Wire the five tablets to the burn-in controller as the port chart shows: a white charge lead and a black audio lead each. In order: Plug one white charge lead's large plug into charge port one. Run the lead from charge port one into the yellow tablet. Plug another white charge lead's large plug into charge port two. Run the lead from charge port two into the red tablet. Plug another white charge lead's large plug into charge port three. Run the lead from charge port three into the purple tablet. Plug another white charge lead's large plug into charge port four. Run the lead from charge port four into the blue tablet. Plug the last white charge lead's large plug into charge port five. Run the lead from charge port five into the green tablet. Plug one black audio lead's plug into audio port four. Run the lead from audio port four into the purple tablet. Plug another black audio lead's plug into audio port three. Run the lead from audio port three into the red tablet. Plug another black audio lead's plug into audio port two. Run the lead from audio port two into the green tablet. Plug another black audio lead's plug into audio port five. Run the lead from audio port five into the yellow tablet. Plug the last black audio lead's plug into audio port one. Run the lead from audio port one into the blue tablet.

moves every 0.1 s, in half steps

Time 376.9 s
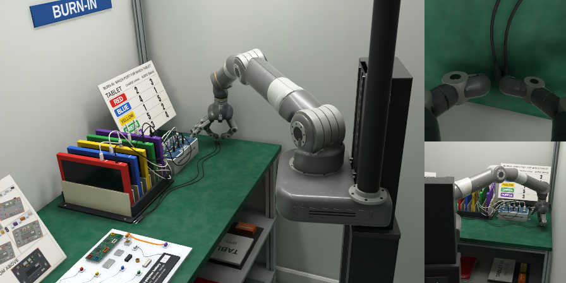C525 R495705708491599508401491509008t500483658i530625657m500514660r470625657e525600614

R499536491492504504500
R501524498
R500510500
R503506499
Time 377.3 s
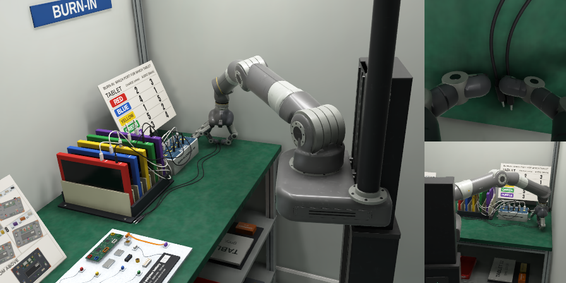C525 R495711707490599505401490511008t500483658i530625657m500514660r470625657e526605616

R512504502
R526506505
R532504505
R530500504
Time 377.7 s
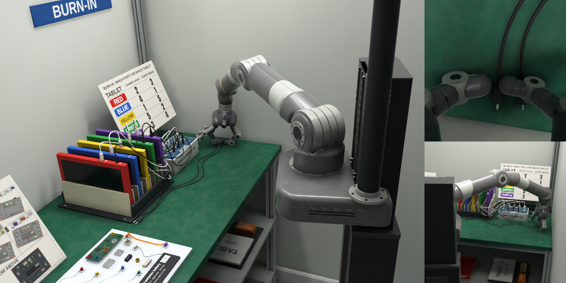C525 R499712708490599505401489511008t500483658i530625657m500514660r470625657e528605617

R520500503
hold
hold
hold
